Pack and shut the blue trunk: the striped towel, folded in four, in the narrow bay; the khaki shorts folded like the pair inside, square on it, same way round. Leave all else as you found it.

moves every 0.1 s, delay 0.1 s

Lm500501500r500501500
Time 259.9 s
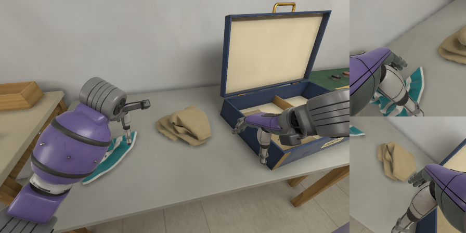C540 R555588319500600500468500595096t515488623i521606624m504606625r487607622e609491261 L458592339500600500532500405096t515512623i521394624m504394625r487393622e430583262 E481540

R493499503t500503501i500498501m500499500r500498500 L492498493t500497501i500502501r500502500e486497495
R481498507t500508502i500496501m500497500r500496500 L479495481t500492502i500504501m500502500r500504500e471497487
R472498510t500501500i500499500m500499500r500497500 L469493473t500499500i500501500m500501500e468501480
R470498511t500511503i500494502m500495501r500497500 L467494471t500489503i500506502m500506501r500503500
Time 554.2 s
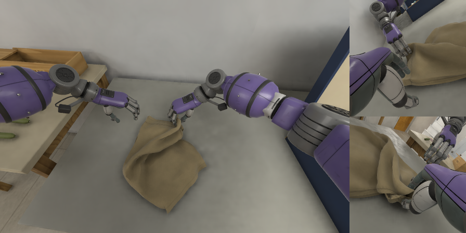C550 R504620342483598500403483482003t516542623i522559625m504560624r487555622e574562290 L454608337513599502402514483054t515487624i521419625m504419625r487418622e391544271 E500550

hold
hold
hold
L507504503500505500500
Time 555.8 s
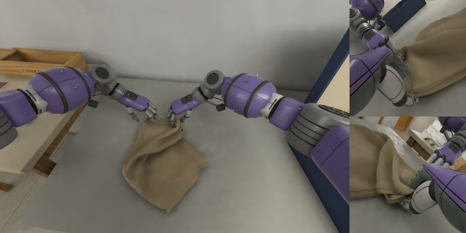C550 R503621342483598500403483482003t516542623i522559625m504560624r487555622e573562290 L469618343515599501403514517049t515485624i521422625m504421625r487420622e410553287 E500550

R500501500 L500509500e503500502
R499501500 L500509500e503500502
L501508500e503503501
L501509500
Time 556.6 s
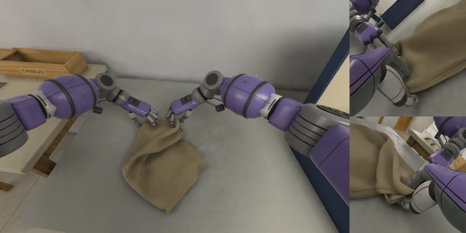C550 R502622342483598500403483482003t516542623i522559625m504560624r487555622e573563290 L469626343515599501402514517049t515485624i521422625m504421625r487420622e413556287 E500550

hold
L500503499500501500500i500499500
hold
Lt499499500i500502500m500502500r500503500
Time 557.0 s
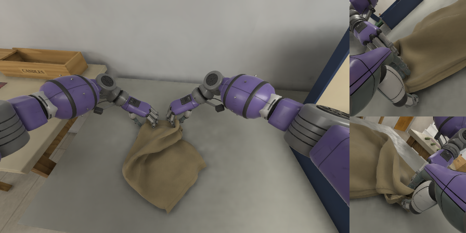C550 R502622342483598500403483482003t516542623i522559625m504560624r487555622e573563290 L469626343514599501403514518049t515485624i521421625m504421625r487420622e413557287 E500550

L501503500t500496500i500503500r500507500
L502503500t500490499i500506499m500503499
L502502499t500484498i500508499m500504499
L502502499t500487498m500504499r500503500
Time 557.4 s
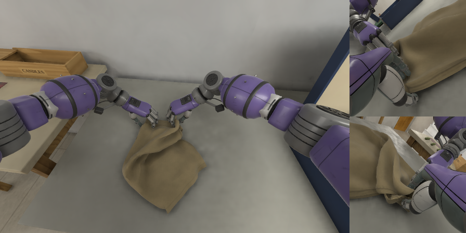C550 R502622342483598500403483482003t516542623i522559625m504560624r487555622e573563290 L470626343514599501403514518041t515480624i521425625m504424625r487426622e414557287 E500550

L502501499t501488497i500508499m500506499r500504500
Lt501491498i500508499m500506499r500505500
L501501500t501492499i500508499m500505500r500504500
L502501500t500494499i499507499m500504500r500504500
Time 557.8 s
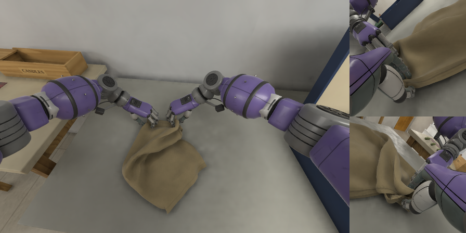C550 R502622342483598500403483482003t516542623i522559625m504560624r487555622e573563290 L470627343515599501403514518019t516465621i521433624m504430624r487431622e414557287 E500550

Lt500495499i499506499m500504500r500504500
L501501500i500505499m500504499r500504500
L502501500t500496500i500505500m500504500r500504500
Lm500504500
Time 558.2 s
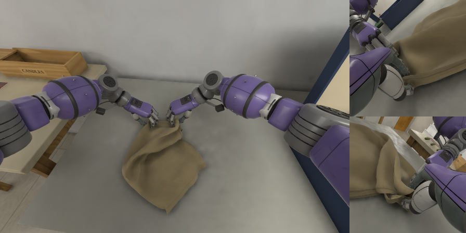C550 R502622342483598500403483482003t516542623i522559625m504560624r487555622e573563290 L471627343515599501403514518010t516461621i521438624m504434624r487436622e414557288 E500550

L501501499t500496499i500504499m500504500r500503500
L502501499t500494498i500505498m500505499r500503500
Li500505499r500503500
L502501500
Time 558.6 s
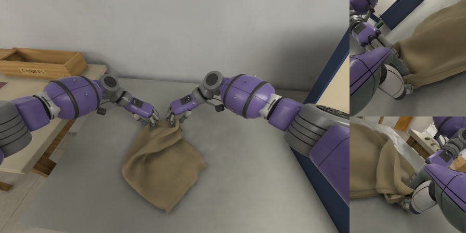C550 R502622342483598500403483482003t516542623i522559625m504560624r487555622e573563290 L472627342515599501403514518005t516459621i521441623m504438624r487439622e414557287 E500550

L502501500r500502500
L502501500t501494499i500505499m500504500
L502501499t501493498r500502500
hold
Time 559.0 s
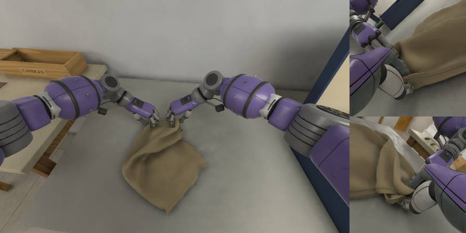C550 R502622342483598500403483482003t516542623i522559625m504560624r487555622e573563290 L473626342515599501403514518004t516459622i521442624m504439625r487442622e414557288 E500550

L501502500t500492497i500506498m500504499r500502500
L502502500
L503501499
Lt500491497m500504499r500501500
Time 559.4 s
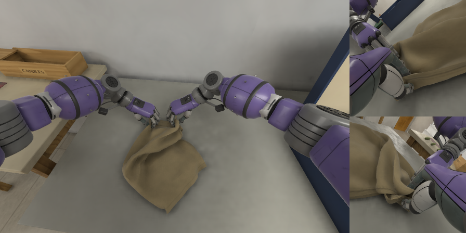C550 R502622342483598500403483482003t516542623i522559625m504560624r487555622e573563290 L474626342515599501403514518003t516459622i521442624m504440625r487443622e415557288 E500550

L501502500
Li499506498
hold
Lr500501500
Li500507498
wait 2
Lt501490497
Lm500504499
hold
Lr500501500
Lt500489496i499508497
L500501500m500504498
R500496499 L500497499
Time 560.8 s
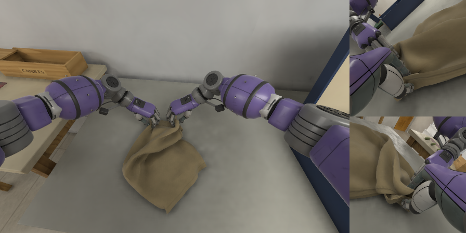C550 R502622342483598500403483482003t516542623i522559625m504560624r487555622e573563290 L474626342515599501403514518002t516459622i521443624m504441625r487445622e415557288 E500550

R500492498 L500492498
R500490498 L500488498
R500490498 L500487498
R500490498 L499487498
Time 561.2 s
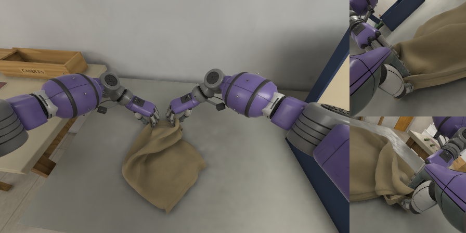C550 R502619341483599500403483482003t516542623i522559625m504560624r487555622e575561290 L474622341515599501403514518002t516459622i520442624m504442625r487446622e412555287 E500550

R500491498 L499488498
R500491498 L500488498e495490500
R501491499 L500488498
R500490499 L499487499
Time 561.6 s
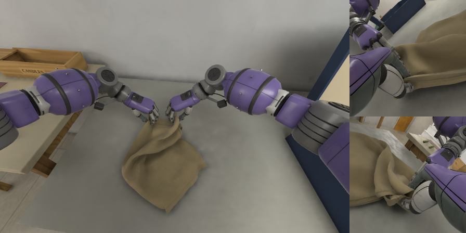C550 R502615340483599500403483482003t516542623i522559625m504560624r487555622e577560290 L474617340514599501403514518002t516459622i520442624m504442625r487446622e409551287 E500550

R500490498 L499488498
R500490498 L500487498
R500490497 L500487498
R500488497501501500500 L499485497500499500500
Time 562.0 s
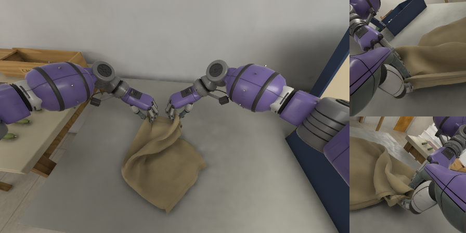C550 R502611340483598500403483482003t516542623i522559625m504560624r487555622e578558290 L473612340514599501403514518002t516459622i520442624m504442625r487446622e408549286 E500550

R500484496501502500500 L500483496501498500500
R500482495502502499500e512488499 L500481495502498500500
R501482495502502499500 L500481495502498500500
R501483495501502500500 L500482495502497499500
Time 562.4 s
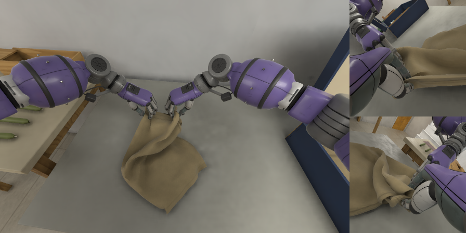C550 R502604338484599503403484484003t516542623i522559625m504560624r487555622e582555289 L473605338514599503402514516002t516459622i520442624m504442624r487446622e404546284 E500550

R500484496502503500500 L500482495e490488494
R500483495502503500500 L499482495501498500500
R501483495502502499500 L500481495502497500500
R500483495502502499500 L501482495m501504499
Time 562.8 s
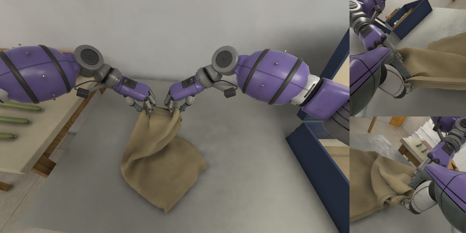C550 R502596336484599507402485488003t516542623i522559625m504560624r487555622e587550288 L473596336515599507402514512002t516459622i520442624m504442624r487446622e398540281 E500550

R500484496501502500500 L500484496501498500500
R500490498 L500490498
L500496499r500501500
R500500500500500500500
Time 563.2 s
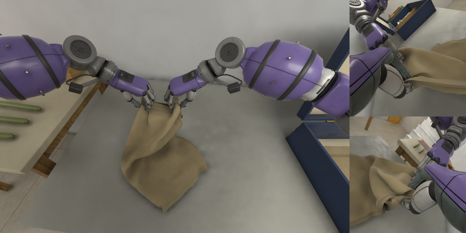C550 R502590334485598509402486490003t516542623i522559625m504560624r487555622e589548288 L473590334514599509401514510002t516459622i520442624m504442625r487446622e397538280 E500550

R500500500
hold
R500496500501500500500 L500497500502500500500
R500487500504501500500 L500488500505499499500
R500479500507502500500e508486498 L499479500507498499500
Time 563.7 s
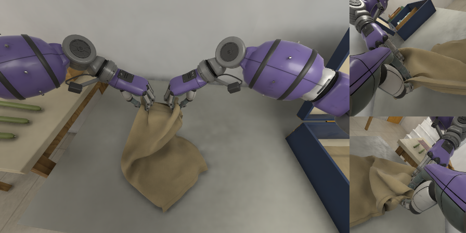C550 R502589334485598510401486490003t516542623i522559625m504560624r487555622e589547287 L473589334515598511401514510002t516459622i520442624m504443625r487446622e395537278 E500550

R500477500508502500500 L500476500508498500500
R500478500508501501500 L500478500508499500500
R500478500508501501500 L500478501507499500500
R500476500508502500500 L500477501508498500500e494488494
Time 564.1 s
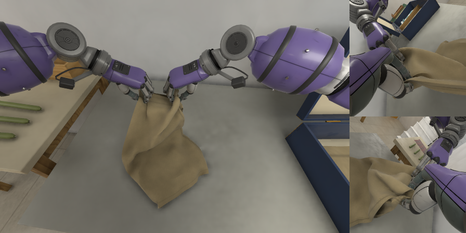C550 R502581335485597521401487491003t516542623i522559625m504560624r487555622e592543287 L473581335515597521401513509002t516459622i520442624m504443625r487446622e393534276 E500550

R500477500507502500500 L500477500508498499500e494488493
R500478500507501501500 L499478500507499499500
R500478501508501501500 L500478500507499500500
R500479501508502500500 L500479500508498500500
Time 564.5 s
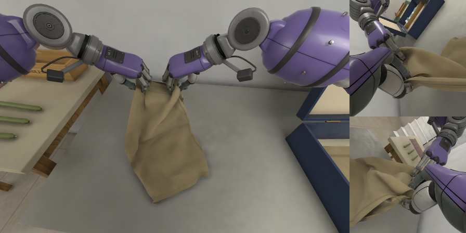C550 R502571336485593533401487492003t516542623i522559625m504560624r487555622e595538286 L473571336515593533401513508001t516459622i520442624m504443625r487446622e390530273 E500550

R500478500508502500500 L500477501508498499500
R500477500508501500500 L500477501508499499500
R500478500507501500500e504488498 L500478500508499500500
R500478501507501501500e503487498 L500478500508498500500
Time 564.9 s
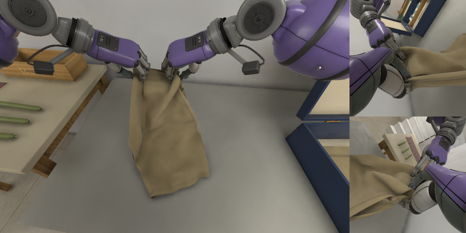C550 R502560336486588545401488492003t516542623i522559625m504560624r487555622e597533285 L473560336515588545401513508001t516459622i520442624m504443625r487446622e388527270 E500550

R500477501507501501500 L500477501507499500500
R500477501508500500500 L500478501507500500500
R500479501507500500500 L499479502507500500500
R500478501507500500500 L499478502507500500500e498491497
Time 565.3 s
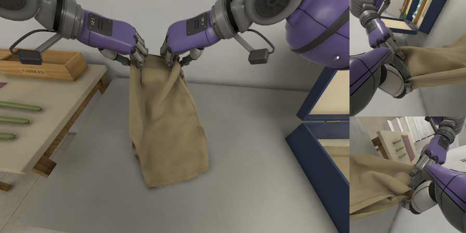C550 R502551337486583554401488492003t516542623i522559625m504560624r487555622e597530284 L473551337514583554401512508001t516459622i520442624m504443625r487446622e387525269 E500550

R500478501507500500500 L500478501507500500500e499490496
R500477501508500500500 L500477501508500500500
R500478501508500500500 L500478501508500500500
R500478502507500500500 L500478501507500500500
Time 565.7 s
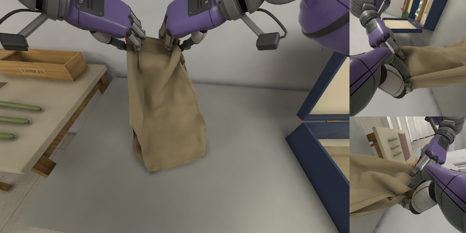C550 R502539338486575564401489491003t516542623i522559625m504560624r487555622e598525284 L473539338514575564401511509001t516459622i520443624m504442625r487446622e386520267 E500550

R500478502507500500500 L500478501507500500500
R500477501507500500500 L500477502508500500500
R500477501507500500500 L500477502508500500500
R500478501508500500500e501490498 L500478501507500500500
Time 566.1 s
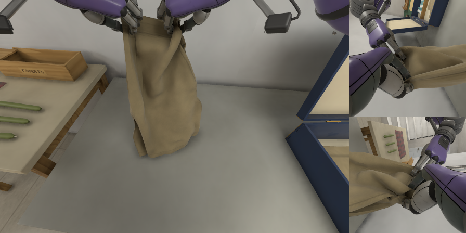C550 R502531339486569571401490490003t516542623i522559625m504560624r487555622e597523283 L473531339514569571401510510001t516459622i520443624m504442625r487446622e386519266 E500550

R500477502508500500500e501489498 L500478501507500500500
R501478501507500500500 L500478501507500500500
R500478501507500500500 L500478502508500500500
R500478501508500500500 L500477502508500500500e500493498
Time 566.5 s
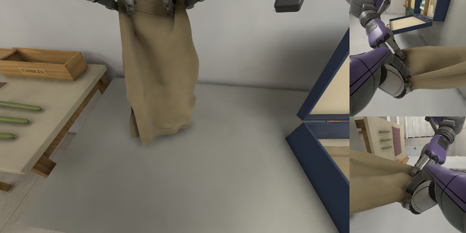C550 R502521340486561578401492489003t516542623i522559625m504560624r487555622e597519283 L473521340514561578401509511001t516459622i520443624m504442625r487446622e387517266 E500550

R500478502508500500500 L499478501507500500500e501491498
R500477502507500500500 L500478501507500500500
R500477501507500500500 L500478502508500500500
R500482501506500500500 L500481502507500500500
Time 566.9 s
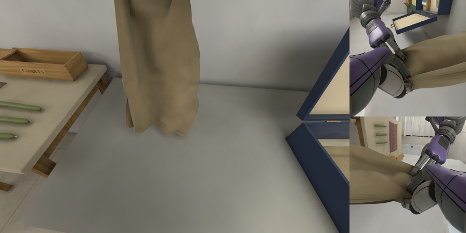C550 R502511341486552584401493488003t516542623i522559625m504560624r487555622e596516283 L473511341514552584401507512001t516459622i520443624m504442625r487446622e387514266 E500550

R500490500504500500500 L500489500
R500497500
L500500500
hold
